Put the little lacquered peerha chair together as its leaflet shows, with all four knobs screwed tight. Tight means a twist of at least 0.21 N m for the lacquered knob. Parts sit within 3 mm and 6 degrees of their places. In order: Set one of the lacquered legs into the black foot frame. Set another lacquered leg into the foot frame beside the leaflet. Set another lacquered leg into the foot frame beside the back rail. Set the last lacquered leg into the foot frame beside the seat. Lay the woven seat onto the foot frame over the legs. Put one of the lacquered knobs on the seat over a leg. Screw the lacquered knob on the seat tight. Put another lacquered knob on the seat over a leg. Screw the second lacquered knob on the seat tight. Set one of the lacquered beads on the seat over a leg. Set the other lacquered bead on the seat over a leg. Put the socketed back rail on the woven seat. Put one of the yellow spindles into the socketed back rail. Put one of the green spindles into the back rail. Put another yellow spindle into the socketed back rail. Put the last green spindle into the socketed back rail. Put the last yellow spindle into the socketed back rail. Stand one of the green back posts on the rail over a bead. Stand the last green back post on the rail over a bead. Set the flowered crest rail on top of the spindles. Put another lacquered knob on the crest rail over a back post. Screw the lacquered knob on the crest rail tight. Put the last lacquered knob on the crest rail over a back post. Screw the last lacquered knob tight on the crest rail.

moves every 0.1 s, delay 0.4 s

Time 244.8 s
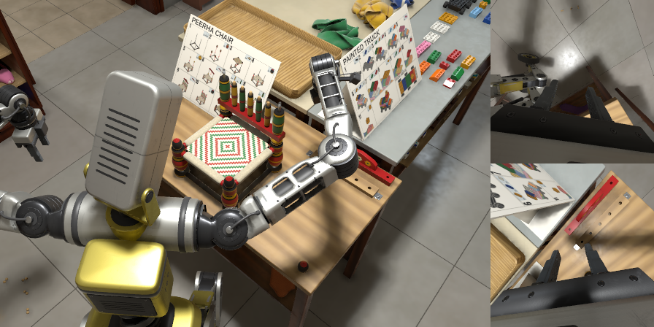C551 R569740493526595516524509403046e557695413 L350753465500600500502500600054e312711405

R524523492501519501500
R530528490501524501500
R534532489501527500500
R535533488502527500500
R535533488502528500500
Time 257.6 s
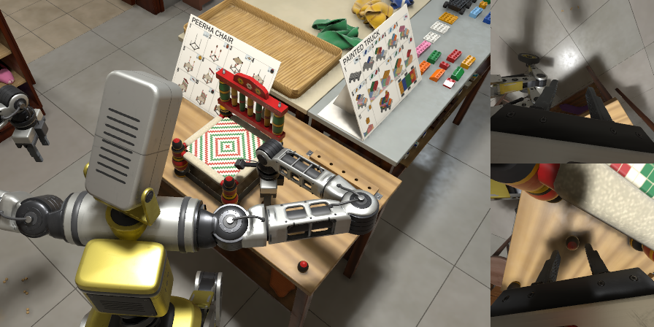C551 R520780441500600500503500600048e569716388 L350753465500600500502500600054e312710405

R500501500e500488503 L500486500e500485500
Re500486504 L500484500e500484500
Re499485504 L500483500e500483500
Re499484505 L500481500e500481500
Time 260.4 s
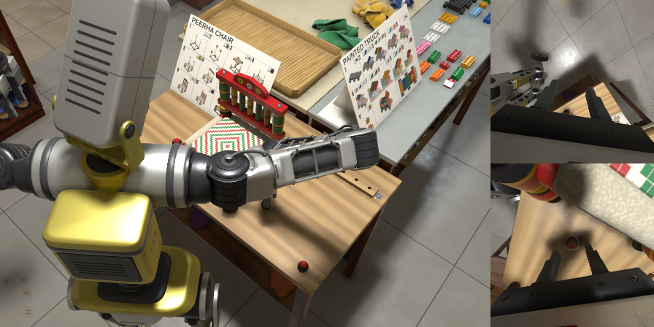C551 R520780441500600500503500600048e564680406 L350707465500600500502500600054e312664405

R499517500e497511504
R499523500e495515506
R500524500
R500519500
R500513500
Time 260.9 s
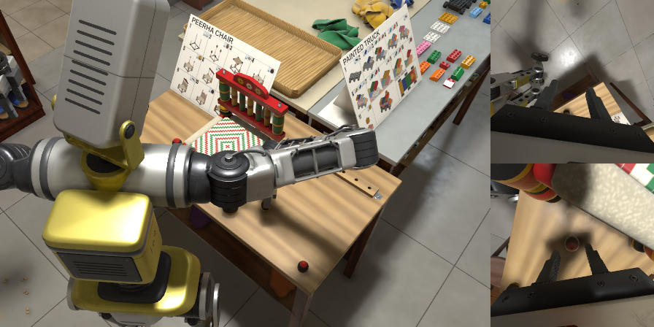C551 R520783441500600500503500600048e563682407 L350706465500600500502500600054e312664405

hold
hold
R500500499
hold
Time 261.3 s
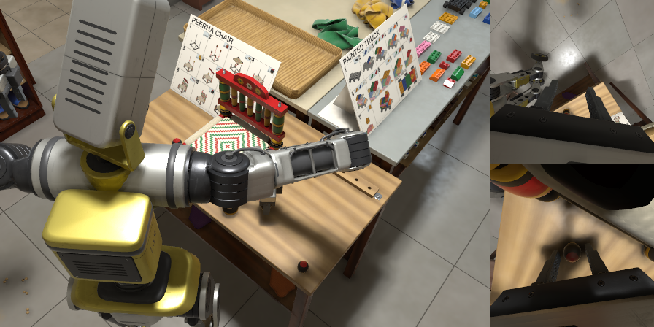C551 R519792441500600500503500600048e561686410 L350706465500600500502500600054e312664405

R500500500499500500474
hold
R500500500500500500500
hold
R500498500
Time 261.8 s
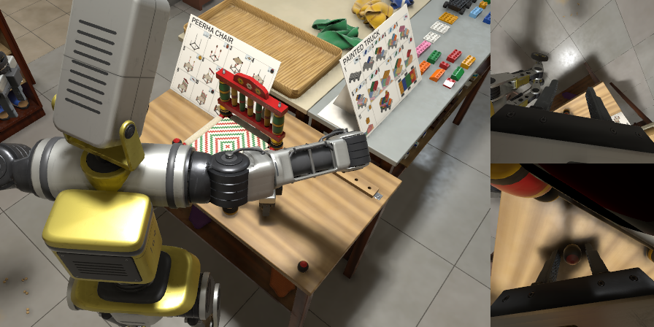C551 R519792440500600500503500600033e561687410 L350706465500600500502500600054e312664405

R499488501500498500500
R499476503500495500500
R498462507500490500500
R496453510500485500500
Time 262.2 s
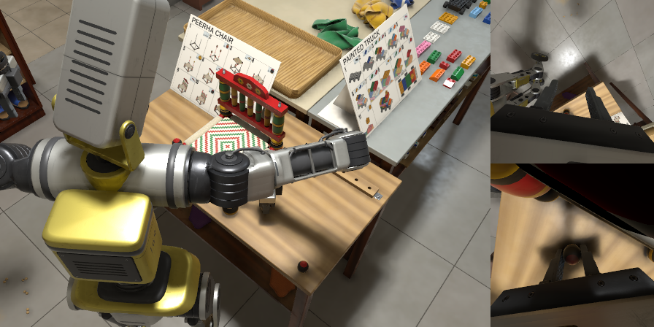C551 R519792440500600500503500600031e561687410 L350706465500600500502500600054e312664405

R494448512500482500500
R494447513500481500500
R493448516500480500500
R491450520499479500500e499481508
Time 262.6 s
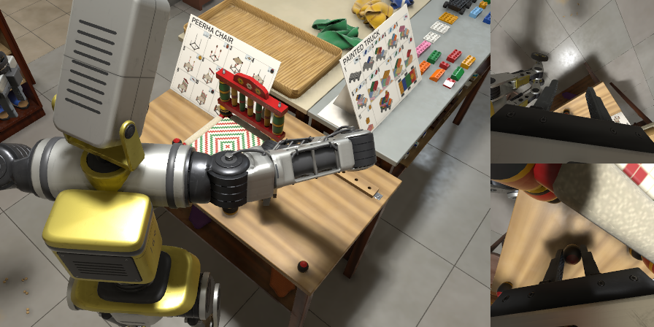C551 R518777443500600500489500599031e564680406 L350706465500600500502500600054e312664405

R488453525499479500500
R487456529500480500500
R485459533500480500500
R483462536500480500500
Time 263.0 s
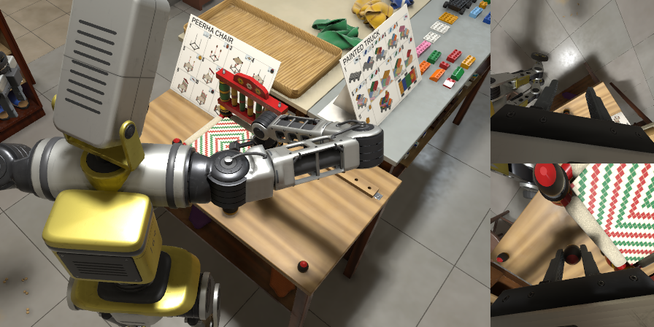C551 R515755450500600500461500592031e565673405 L350706465500600500502500600054e312664405

R482464538500481500500
R482465538500481500500
R483465539500480500500e477483529
R483465538500480500500
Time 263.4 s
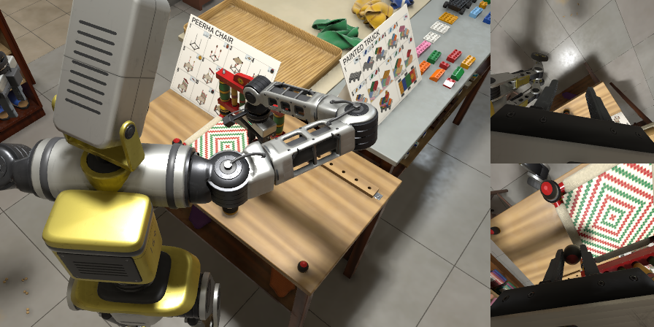C551 R509737463500600500435500576031e560666415 L350706465500600500502500600054e312664405

R483465539501481500500
R482465539501481500500
R481468540501480500500
R480474542500479500500
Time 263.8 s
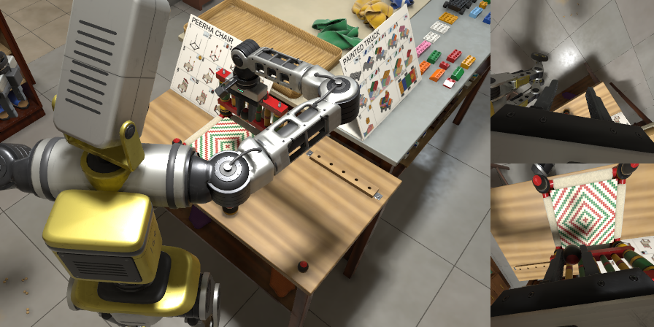C551 R502722480500600499416500555031e550659427 L350706465500600500502500600054e312664405

R480485544500479500500e457496528
R480496544501479500500e455499525
R484504535501484500500
R490507524501490500500
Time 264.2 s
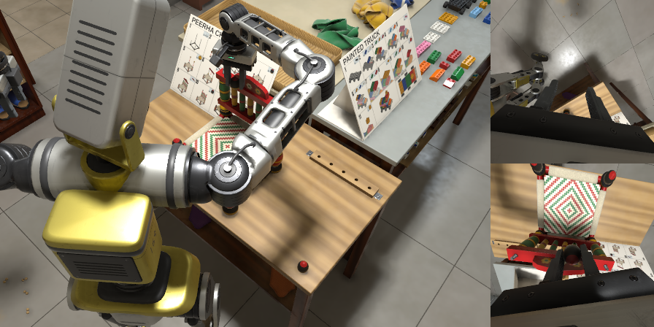C551 R494709497500600499404500528031e536656439 L350706465500600500502500600054e312664405

R496506512501495500500
hold
hold
hold
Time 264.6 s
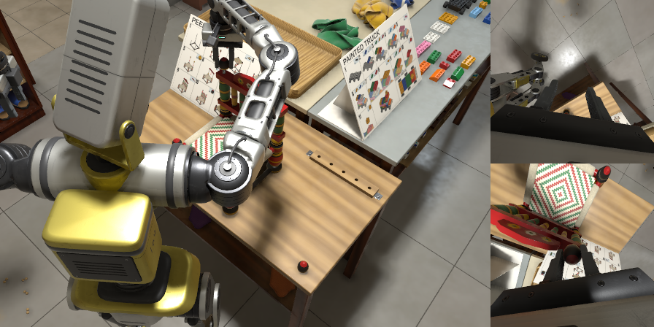C551 R487709512500600499400500504031e520657448 L350706465500600500502500600054e312664405

hold
R501505506
R501510511
R500513510
R500512507
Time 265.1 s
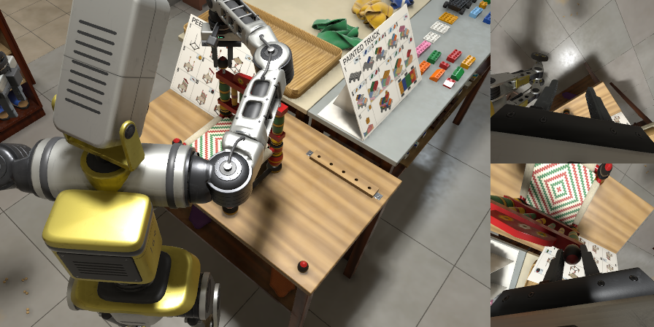C551 R487710512500600499400500503031e519657448 L350706465500600500502500600054e312664405

R501510503
R501509501
R500508500
R500508500
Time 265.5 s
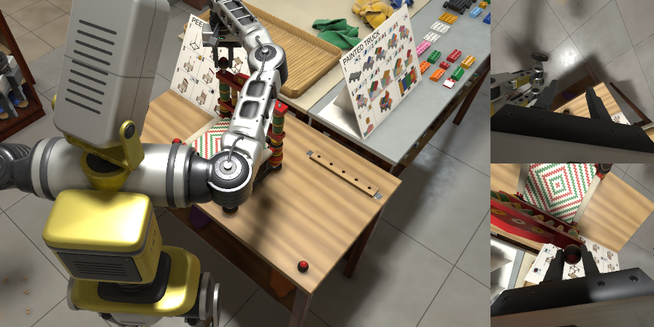C551 R487714516500600499400500503031e515660450 L350706465500600500502500600054e312664405

hold
hold
hold
R501501501500510500500
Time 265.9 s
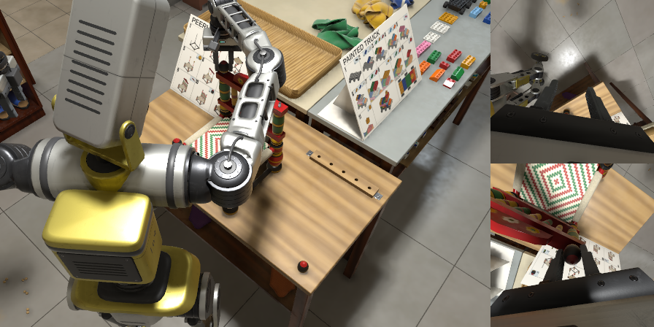C551 R487717516500600499400500503031e515662450 L350706465500600500502500600054e312664405

R501501501500521500500
R501501501500536499500
R501501501500548499500e499496499
R501501501500555500500
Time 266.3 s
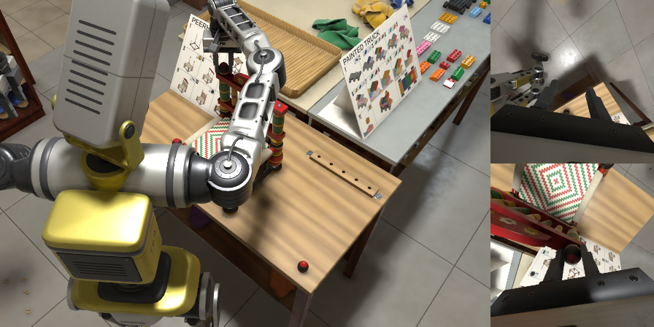C551 R487718516500600499400500504031e515662450 L350706465500600500502500600054e312664405

R501501501500556500500
R501501501500556499500
R501501501500556499500e498496500
R501501501500556500500
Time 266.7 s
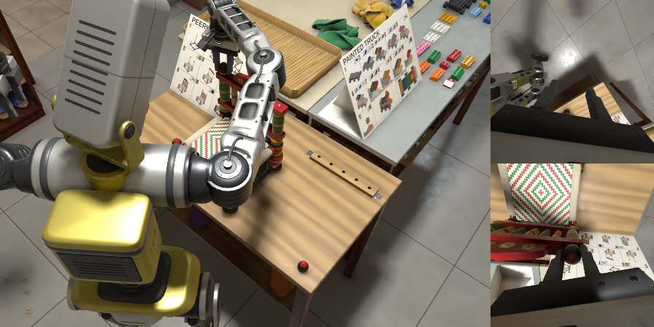C551 R487718516500600499418500557031e515662450 L350706465500600500502500600054e312664405

R501501501500556500500
R501501501500556500500e498496501
R501501501499556500500
R501501501499556500500
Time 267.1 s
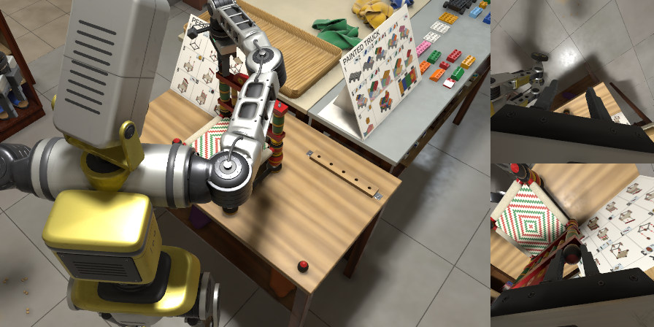C551 R487718516500600500485500599031e515661450 L350706465500600500502500600054e312664405

R501501501500557499500
R501501501500557499500e499497499
R501501501500556500500
R501501501500556500500
